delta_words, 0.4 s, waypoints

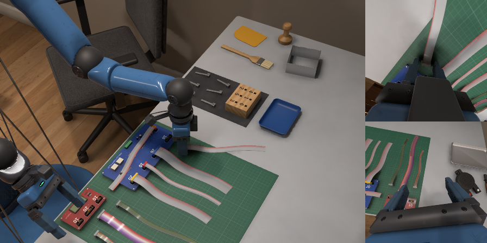R -310 1009 613, 63 71 -33, -26 -20 -94, 94. L -40 1123 924, 0 100 0, -1 0 -100, 39. Camera 1946, -3 74 67, 100 4 0

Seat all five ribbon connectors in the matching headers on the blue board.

R right 0 L right 0 close 36
